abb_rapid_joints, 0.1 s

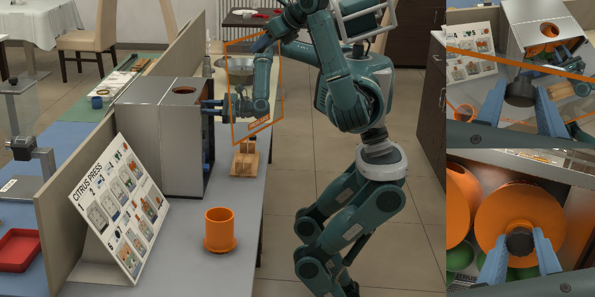R joints 110 -5 -126 100 -161 92 102, 561 55 1017, 100 0 0, 0 -90 44, 30. L joints 150 75 -82 91 -65 105 3, 343 388 1324, 66 -36 -67, -48 -88 -1, 35. Torso joints 330. Base. Camera 253 1855 1685, 12 -90 -41, -99 -13 -1
T_ROB_R: MoveAbsJ [110.1,-5.3,-125.7,99.8,-160.7,91.7,102.2], vmax, fine, tool0;
T_ROB_R: g_MoveTo 30.1;
T_ROB_L: MoveAbsJ [150.1,75.5,-82.3,91.4,-64.5,105.2,3.5], vmax, fine, tool0;
T_ROB_L: g_MoveTo 35.1;
Set_torso [329.6];
Set_base [0.0,0.0,0.0];

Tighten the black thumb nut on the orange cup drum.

T_ROB_R: MoveAbsJ [109.8,-4.9,-125.3,99.8,-161.0,91.7,103.6], vmax, fine, tool0;
T_ROB_R: g_MoveTo 0.8;
T_ROB_L: MoveAbsJ [150.2,75.3,-82.2,91.3,-64.5,105.2,3.5], vmax, fine, tool0;
T_ROB_L: g_MoveTo 0.0;
